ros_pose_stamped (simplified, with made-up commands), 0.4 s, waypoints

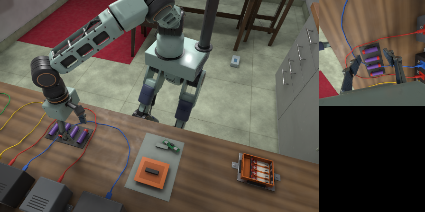R 587 -105 924, 1 0 -100, 98 22 1, 81. Base. Camera 807 365 1582, -55 -30 -78, -48 88 1
pose: {position: {x: 0.5873, y: -0.1047, z: 0.9238}, orientation: {x: 0.625, y: 0.780, z: 0.004, w: 0.004}}
gripper: {position: 0.0811}
base: {forward: 0.0000, left: 0.0000, turn_left: 0.000}

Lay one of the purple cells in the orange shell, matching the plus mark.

pose: {position: {x: 0.5799, y: -0.1028, z: 0.8855}, orientation: {x: 0.627, y: 0.779, z: 0.003, w: 0.001}}
base: {forward: 0.0000, left: -0.0001, turn_left: 0.000}
